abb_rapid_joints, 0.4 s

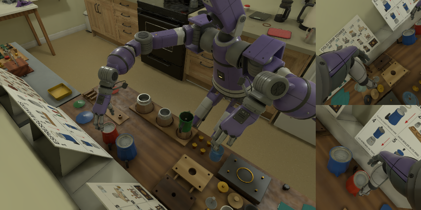R joints 116 25 -96 55 95 -47 -3, 707 -119 144, -1 0 -100, 86 52 -1, 89, tips 15 -5 124, 24 99 125, 6 99 125, -10 40 66. L joints 91 81 -37 120 78 -85 35, 460 340 302, 0 -1 -100, -100 0 0, 75, tips 15 -2 124, 24 -92 126, 6 -91 125, -10 -41 66. Torso joints 415. Base. Camera 865 512 832, -42 -58 -70, -81 59 0
T_ROB_R: MoveAbsJ [116.3,25.3,-96.3,54.6,95.0,-47.4,-2.6], vmax, fine, tool0;
T_ROB_R: g_MoveTo 89.0;
T_ROB_R: Set_thumb [14.6,-5.2,124.4];
T_ROB_R: Set_index [23.6,98.8,125.4];
T_ROB_R: Set_middle [6.4,98.8,125.3];
T_ROB_R: Set_ring [-10.2,40.5,66.1];
T_ROB_L: MoveAbsJ [91.1,81.1,-37.0,120.0,78.3,-85.2,35.3], vmax, fine, tool0;
T_ROB_L: g_MoveTo 74.7;
T_ROB_L: Set_thumb [15.1,-1.8,124.1];
T_ROB_L: Set_index [23.9,-91.5,125.5];
T_ROB_L: Set_middle [5.9,-91.5,125.4];
T_ROB_L: Set_ring [-9.8,-40.6,65.6];
Set_torso [415.2];
Set_base [0.0,0.0,0.0];

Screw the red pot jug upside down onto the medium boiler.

T_ROB_R: MoveAbsJ [115.8,25.0,-95.7,53.3,95.7,-47.3,-5.0], vmax, fine, tool0;
T_ROB_R: g_MoveTo 88.8;
T_ROB_R: Set_thumb [14.7,-4.7,124.4];
T_ROB_R: Set_index [23.6,98.2,125.4];
T_ROB_R: Set_middle [6.4,98.5,125.3];
T_ROB_R: Set_ring [-10.3,40.5,66.2];
T_ROB_L: MoveAbsJ [91.1,81.1,-37.0,119.9,78.4,-85.2,35.2], vmax, fine, tool0;
T_ROB_L: g_MoveTo 74.3;
T_ROB_L: Set_thumb [15.3,-1.1,124.2];
T_ROB_L: Set_index [23.9,-91.4,125.6];
T_ROB_L: Set_middle [5.9,-91.3,125.3];
T_ROB_L: Set_ring [-9.8,-40.9,65.5];
Set_base [-0.1,-0.1,0.0];
